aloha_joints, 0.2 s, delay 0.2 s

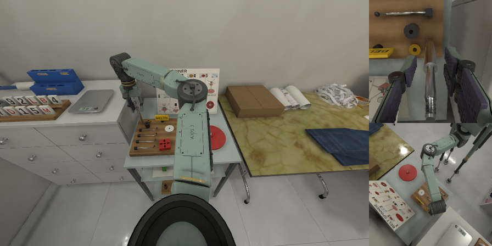R joints 13 103 -90 70 -77 95 -121, 800 235 148, 0 0 -100, 4 100 0, 40. Torso joints 575. Base. Head -3 45. Camera 237 -4 587, 70 -4 -71, -5 -100 0
[0.232, 1.802, -1.568, 1.214, -1.352, 1.652, -2.112, 0.33, 0.575, 0.000, 0.000, 0.000, -0.050, 0.792]

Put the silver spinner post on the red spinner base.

[0.232, 1.803, -1.568, 1.213, -1.351, 1.653, -2.113, 0.00, 0.575, 0.000, 0.000, 0.000, -0.049, 0.792]
